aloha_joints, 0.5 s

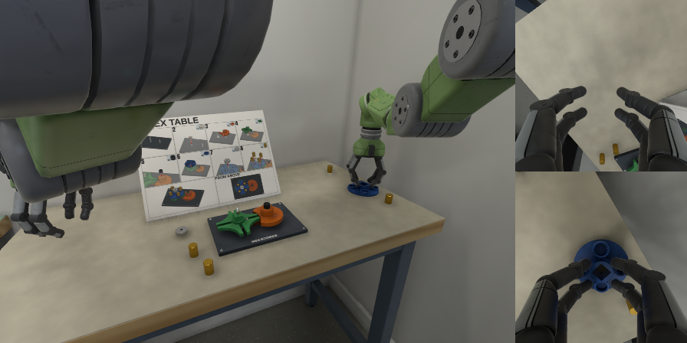R joints 43 -7 48 52 143 113 -123, 391 -486 845, 0 0 -100, -74 -67 0, 27, tips 18 -21 147, 18 22 147, -18 23 146, -18 -22 147. L joints 15 7 41 55 133 130 -104, 542 321 923, 0 0 -100, 74 -67 0, 43, tips 18 30 146, 18 -30 146, -18 -30 146, -18 30 146. Torso joints 804. Base. Camera -24 217 1183, 78 -51 -37, -56 -83 -3
[0.264, 0.124, 0.723, 0.960, 2.323, 2.269, -1.820, 0.34, 0.018, 0.030, 0.146, 0.018, -0.030, 0.146, -0.018, -0.030, 0.146, -0.018, 0.030, 0.146, 0.751, -0.124, 0.829, 0.915, 2.494, 1.979, -2.140, 0.22, 0.018, -0.021, 0.147, 0.018, 0.022, 0.147, -0.018, 0.023, 0.146, -0.018, -0.022, 0.147, 0.804, 0.000, 0.000, 0.000]

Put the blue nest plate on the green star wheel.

[0.263, 0.125, 0.723, 0.960, 2.323, 2.269, -1.819, 0.35, 0.018, 0.030, 0.146, 0.018, -0.030, 0.147, -0.018, -0.030, 0.147, -0.018, 0.030, 0.147, 0.753, -0.118, 0.797, 0.915, 2.519, 1.932, -2.117, 0.02, 0.018, -0.007, 0.142, 0.018, 0.002, 0.140, -0.018, 0.002, 0.140, -0.018, -0.001, 0.139, 0.804, 0.000, 0.000, 0.000]
